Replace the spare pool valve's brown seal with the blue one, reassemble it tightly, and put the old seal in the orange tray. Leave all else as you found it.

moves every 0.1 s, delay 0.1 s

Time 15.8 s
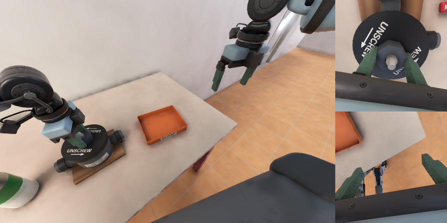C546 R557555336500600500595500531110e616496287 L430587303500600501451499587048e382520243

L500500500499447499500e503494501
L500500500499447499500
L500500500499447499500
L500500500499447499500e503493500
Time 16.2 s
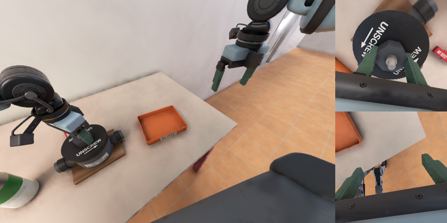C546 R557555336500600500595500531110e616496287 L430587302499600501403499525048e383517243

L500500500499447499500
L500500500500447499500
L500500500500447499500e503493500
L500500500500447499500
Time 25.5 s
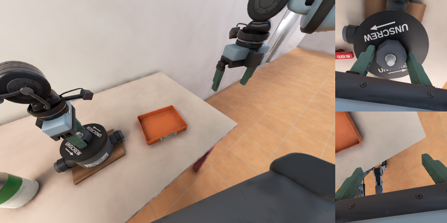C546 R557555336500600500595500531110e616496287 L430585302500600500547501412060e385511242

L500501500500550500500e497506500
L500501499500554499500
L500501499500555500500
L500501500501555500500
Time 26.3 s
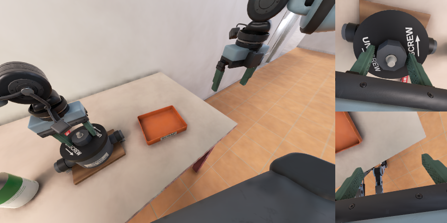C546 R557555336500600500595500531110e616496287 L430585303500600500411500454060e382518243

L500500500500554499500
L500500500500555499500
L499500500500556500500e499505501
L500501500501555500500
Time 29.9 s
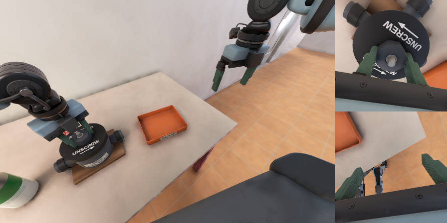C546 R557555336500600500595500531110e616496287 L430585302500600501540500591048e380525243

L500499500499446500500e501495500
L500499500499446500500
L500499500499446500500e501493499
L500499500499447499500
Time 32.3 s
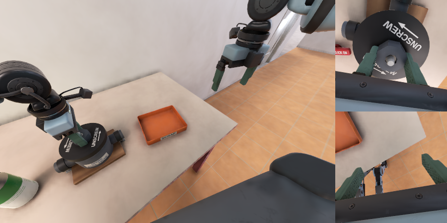C546 R557555336500600500595500531110e617496287 L430585302500600500559500420048e385511242

L500498500500503500500
L500498500500514500500
L500501499500527500500
L500501500500540500500
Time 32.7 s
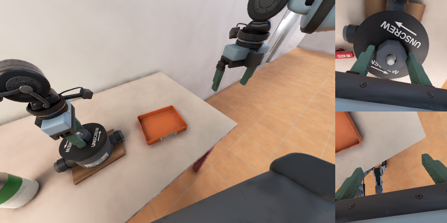C546 R557555336500600500595500531110e616496287 L430584302500600500541500409060e384512242

L500501500500550500500
L500501500500554500500e497506500
L500500500500555500500
L500500500500555500500
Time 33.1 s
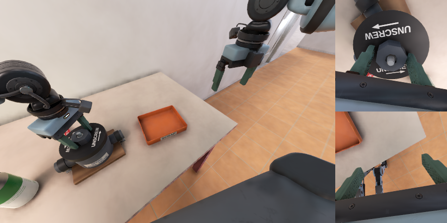C546 R557555336500600500595500531110e616496287 L430584303500600500475500403060e383515242

L500501500500555500500
L500501500500555500500e498505500
L499500500500555500500
L500500500500555500500
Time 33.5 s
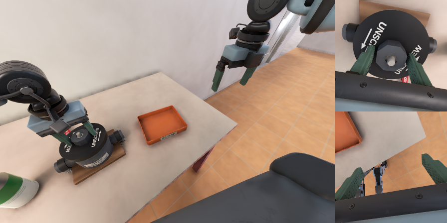C546 R557555336500600500595500531110e616496287 L430585303500600500411500454060e382518243

L500500500500555499500e498506500
L500500500500555499500
L500500500500555500500
L500501500501555500500e499504500
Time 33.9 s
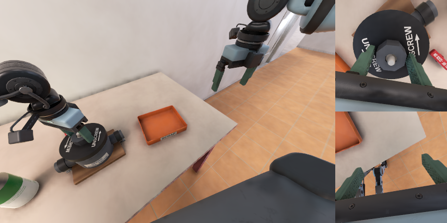C546 R557555336500600500595500531110e616496287 L430585303500600500411500545060e381522243

L500500500501555500500
L500500499500555500500
L500500500500555500500
L500500501500555500500e499503500
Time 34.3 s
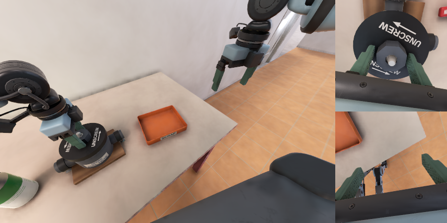C546 R557555336500600500595500531110e616496287 L430584302500600500473500596060e381524243

L500501500500555500500
L500500500500555500500
L500501500500555500500e499504500
L500500500500555500500
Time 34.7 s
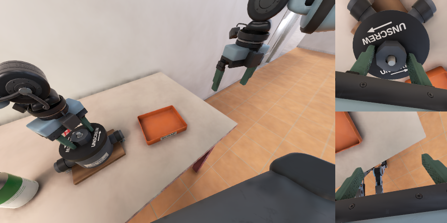C546 R557555336500600500595500531110e616496287 L430585302500600500544500590060e380525243

L500500500500555500500
L500500500500555500500e499504500
L500500500500554500500
L500500500500545500500
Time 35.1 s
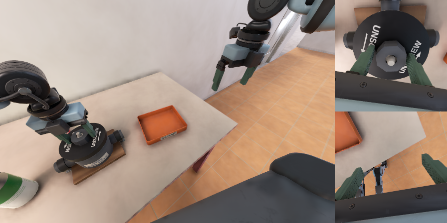C546 R557555336500600500595500531110e616496287 L430584302500600500598500517060e380528243

L500501500500534500500
L500500500500519500500
L500500500500507500500
L500500500500501500500
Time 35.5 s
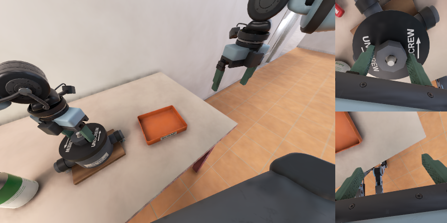C546 R557555336500600500595500531110e616496287 L430585302500600500599500485060e380529243

hold
L500500500500500500460
L500500500500500500460
L500500500500500500460
L500500500500500500490
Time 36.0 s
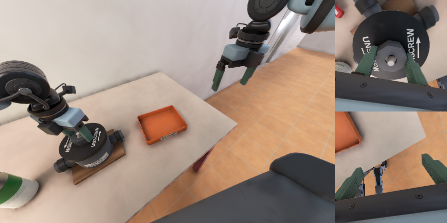C546 R557555336500600500595500531110e616496287 L430585302500600500599500484049e380529243

L500500500500499500490e500496499
L500500500500496500490
L500500500500491500500
L500500500500480500500
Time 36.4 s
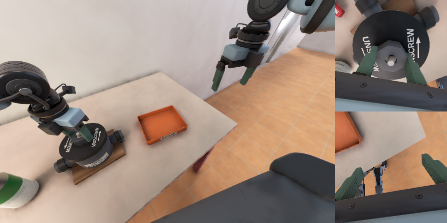C546 R557555336500600500595500531110e616496287 L430585303500600500599500487048e380528243

L500500500500467500500
L500500500500456500500e501496500
L500500500500450500500
L500500500499447500500
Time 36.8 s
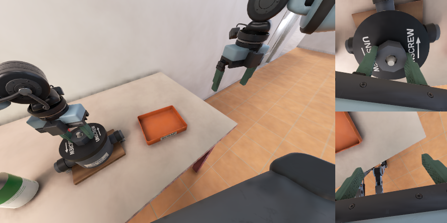C546 R557555336500600500595500531110e616496287 L430585302500600500595500533048e380527243

L500500500499446500500e501495500
L500499500499446500500
L500499500499446500500
L500499500499446500500e502492500
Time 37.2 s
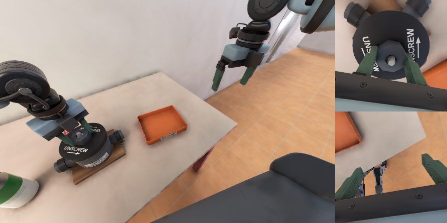C546 R557555336500600500595500531110e616496287 L430585302500600501542500591048e380526243

L500499500499447500500
L500499500499446500500
L500499500499446500500
L500499500500447500500e501494499
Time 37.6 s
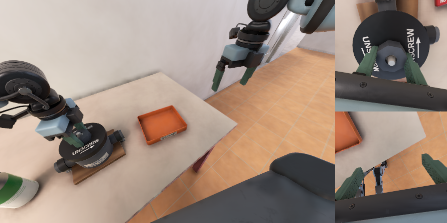C546 R557555336500600500595500531110e616496287 L430584302500600500461500592048e381523243

L500499500500446500500
L500499500500446500500e501494499
L500499500500447500500
L500499500500447500500e502492499
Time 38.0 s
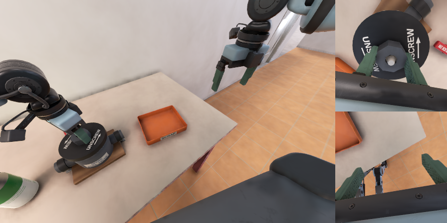C546 R557555336500600500595500531110e616496287 L430584302500600500406500535048e381521243

L500499500500446500500
L500499500500446500500
L500499500500446500500e503492500
L500499500499446500500
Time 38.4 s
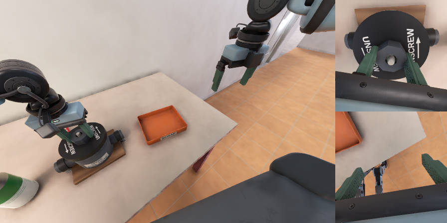C546 R557555336500600500595500531110e616496287 L430584302500600500410500456048e382518242

L500499500499446501500
L500499500500446501500e503491499
L500499500500446500500
L500498500500446500500
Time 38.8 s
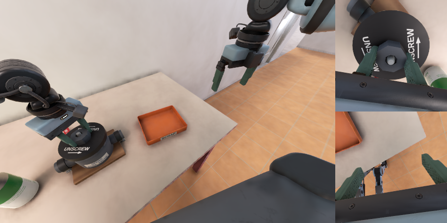C546 R557555336500600500595500531110e616496287 L430584302500600500471500404048e383515242

L500499500500448500500e504491500
L500499500500455500500
L500499499500466500500
L500499500500481500500
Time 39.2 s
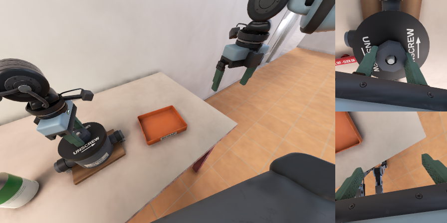C546 R557555336500600500595500531110e616496287 L430584302500600500546500411048e385511242

hold
L500500500
hold
L500499500
L500493500
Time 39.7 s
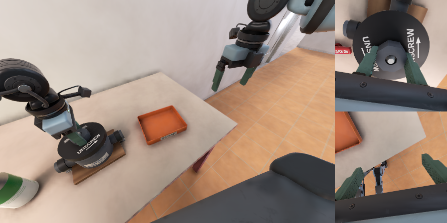C546 R557555336500600500595500531110e616496287 L430583302500600500560500420048e385511242

L500485500
L500476500
L501469499500501500500
L504467496500505500500
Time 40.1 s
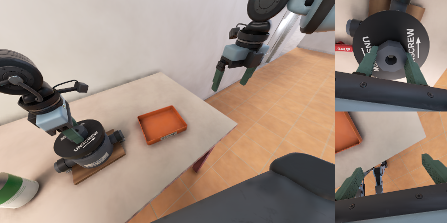C546 R557555336500600500595500531110e617496287 L430578302500600500560500420048e385509241

L508470490500510500500e503486492
L518477477500514500500e499492491
L527486465500515500500e495500492
L530495462500516500500
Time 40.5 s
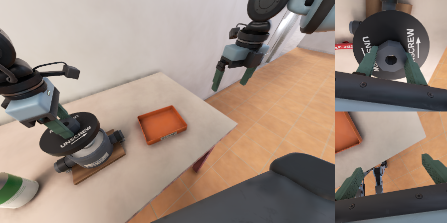C546 R557555336500600500595500531110e616496287 L434565297500600500548500413048e385504237

L529502464499517500500
L526509468499517500500
L522517472500518499500
L518528477500519499500
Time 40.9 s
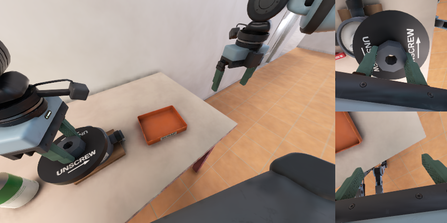C546 R557555336500600500595500531110e616496287 L447565281499600500525500403048e385504236

L515536481499518500500
L512544486499517500500e503515517
L509549489500517500500e503519518
L505551492500515499500e502523517
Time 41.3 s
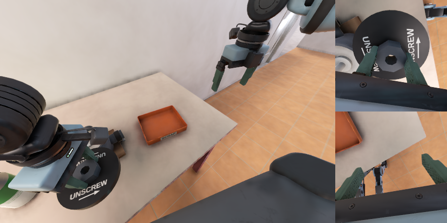C546 R557555336500600500595500531110e616496287 L454581273500600500497500400048e385509241

L503550496500513499500
L501542498500509500500
L501533499500505500500
L500522500
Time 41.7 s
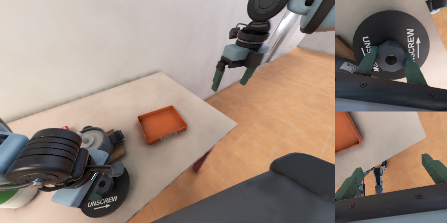C546 R557555336500600500595500531110e617496287 L455604271500600500477500403048e386522250

L500514500
L500506500
hold
L500501500500500500500
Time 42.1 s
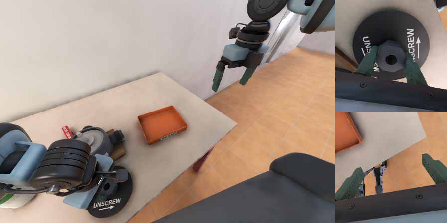C546 R557555336500600500595500531110e616496287 L455609271500600500476500403048e387525251

hold
L500502500500500500512
hold
hold
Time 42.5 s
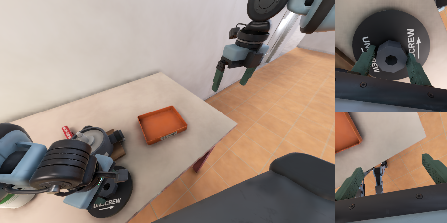C546 R557555336500600500595500531110e616496287 L455610271500600500476500403060e387525251

hold
L500498499
L500492500
L500485500e500489496
L499471501e500480491
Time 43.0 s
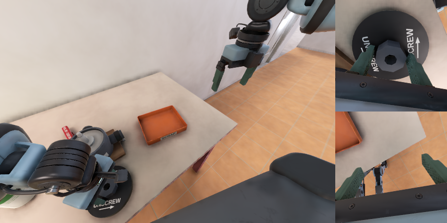C546 R557555336500600500595500531110e616496287 L455608271500600500476500403060e386524251

L498459502500499500500e497474485
L496452504
L494450508500498500500
L489452514
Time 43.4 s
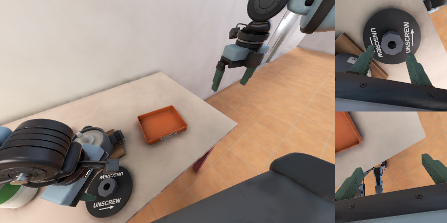C546 R557555336500600500595500531110e616496287 L454592272500600500477500403060e385514245

L484456521500498500500
L477467530500497500500
L471479537e498498495
L468492540499498500500
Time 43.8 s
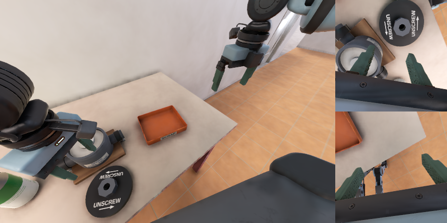C546 R557555336500600500595500531110e616496287 L447573281500600501481501402060e383509238

L467500542500498501500
L470512538500498501500
L476523531
L486532518501498500500
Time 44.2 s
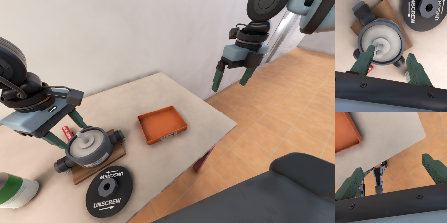C546 R557555336500600500595500531110e616496287 L434572298500600499483499401060e383512240

L495535506
L500527500e499508503
L501518499
L501508500
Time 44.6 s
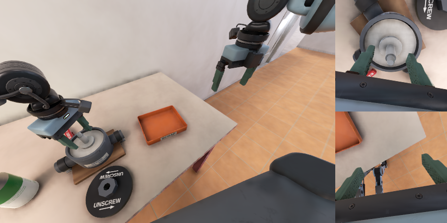C546 R557555336500600500595500531110e617496287 L430586302501600500485500401060e382518243

hold
L500500500
hold
L500500500500500500460
L499500501500500500460
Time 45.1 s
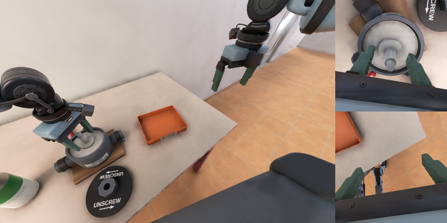C546 R557555336500600500595500531110e616496287 L430588302500600500485500401060e382519243

L499500501500500500460
L499500500500500500460
L500500500500500500471
hold
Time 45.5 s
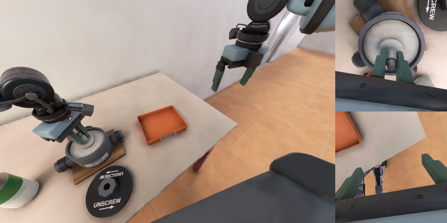C546 R557555336500600500595500531110e616496287 L430588303500600500485500401017e382519243

hold
L500494500
L500487500
L500479500
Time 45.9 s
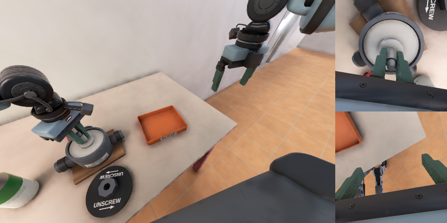C546 R557555336500600500595500531110e616496287 L430586303500600500485500401017e382519243

L499474497
L497473485
L494477471
L492485460
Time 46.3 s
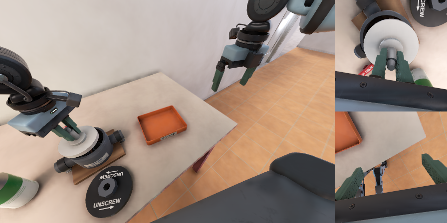C546 R557555336500600500595500531110e616496287 L429575298500600500485500401017e381515239

L491494453
L490500450e480512460
L490503450e481519460
L490510452e483526462
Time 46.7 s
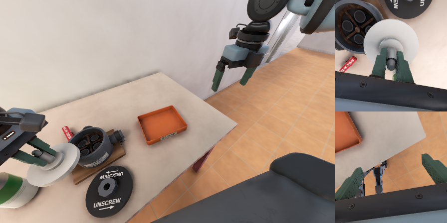C546 R557555336500600500595500531110e616496287 L425573277500600501485501401017e373516223

L491519456
L493531463
L495539471
L497544481
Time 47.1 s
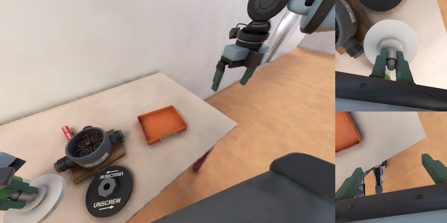C546 R557555336500600500595500531110e617496287 L421584260500600500485500401017e366528206

L498546489
L499540495
L500530499
L500520500
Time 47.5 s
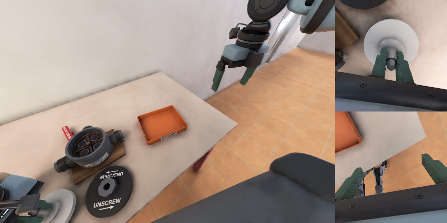C546 R557555336500600500595500531110e617496287 L420602255500600500485500401017e365536202

L500512500e500500503
L500506500
hold
hold
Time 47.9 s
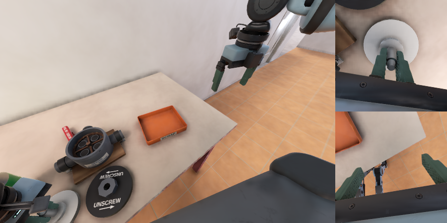C546 R557555336500600500595500531110e616496287 L420607256500600500485500401017e365538203

hold
L500502500500500500519
hold
hold
hold
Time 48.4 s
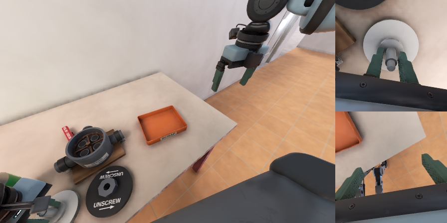C546 R557555336500600500595500531110e616496287 L420607255500600500485500401035e365538203

L500498500
L500494500
L500487500
L500475500
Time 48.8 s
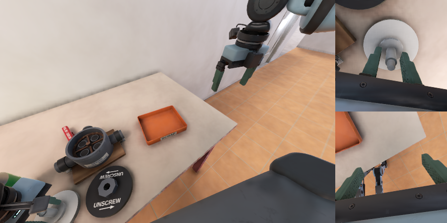C546 R557555336500600500595500531110e616496287 L420606255500600500485500401036e365537203

L500465502
L502461510
L504462520
L507472533e507479533
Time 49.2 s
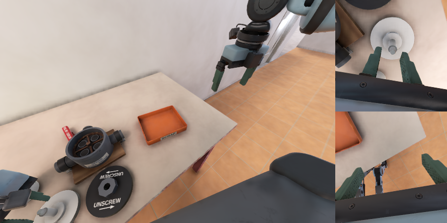C546 R557555337500600500595500531110e616496287 L420592257500600500485500401036e365533203

L509484543e510478541
L509492547
L509497549
L510500549
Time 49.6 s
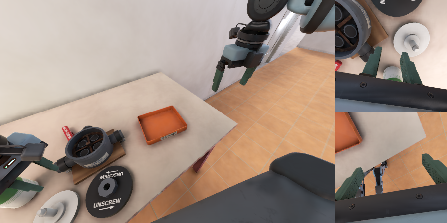C546 R557555336500600500595500531110e616496287 L425583277500600500485500401036e371524224

L510501548
L510507546
L509514542
L505523527e512507522
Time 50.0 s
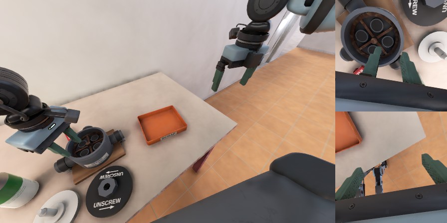C546 R557555336500600500595500531110e616496287 L429584295501600499485500401036e377524238

L501529510e505508510
L499525501e500509503
L499516499
L500507500
